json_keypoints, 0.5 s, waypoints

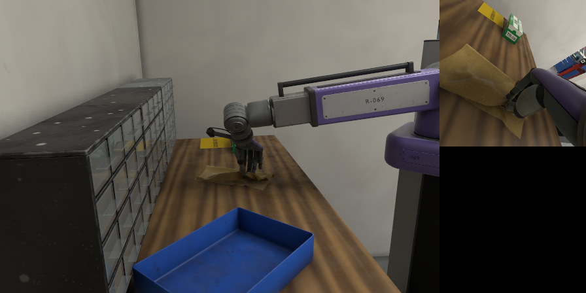R 284 -490 38, 0 0 -100, -94 -33 0, 0, tips 15 38 123, 22 52 120, 4 49 124, -13 48 119, -28 75 108. Camera 1093 163 423, -70 -66 -28, -68 73 -3
{"arm": {"points": [284.3, -489.4, 158.1, 293.6, -486.3, 38.1, 274.8, -492.9, 38.1], "thumb": [15.3, 37.9, 122.7], "index": [21.9, 52.1, 120.2], "middle": [3.8, 49.2, 124.1], "ring": [-12.9, 48.0, 119.4], "little": [-27.9, 75.2, 107.6]}}

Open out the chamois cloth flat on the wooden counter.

{"arm": {"points": [284.2, -489.3, 160.5, 293.4, -486.2, 40.5, 274.5, -492.8, 40.5], "thumb": [16.3, 48.9, 118.7], "index": [20.9, 48.1, 119.2], "middle": [3.8, 45.2, 122.1], "ring": [-12.9, 48.2, 119.4], "little": [-27.4, 75.5, 108.0]}}
